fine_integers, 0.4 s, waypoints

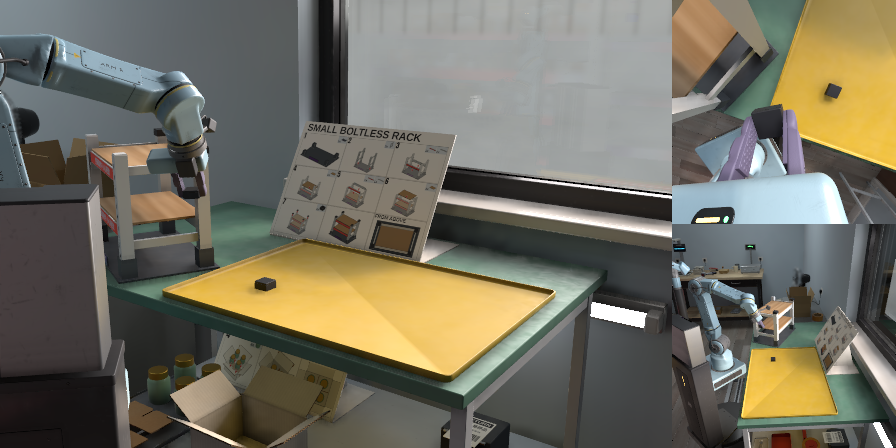R 228 -259 197, 40 -17 -90, -24 -97 8, 29. Base. Camera -1157 -288 492, 95 -16 -26, -17 -99 0
22826,-25854,19732,29235,-3311,6454,2872,0,0,0

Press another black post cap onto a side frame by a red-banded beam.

28344,-16801,29257,30459,2658,6267,1990,0,2,0
